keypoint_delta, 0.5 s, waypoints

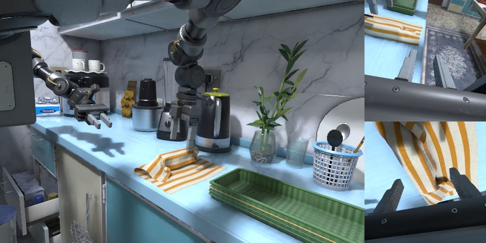R 6 200 730, -8 100 1, 58 6 -81, 83. L -265 171 778, 67 31 -67, -70 0 -71, 31. Camera 297, 1 19 98, 100 -5 0

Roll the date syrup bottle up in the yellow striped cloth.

R474554508510506484530495512 L502500500500500500500500500
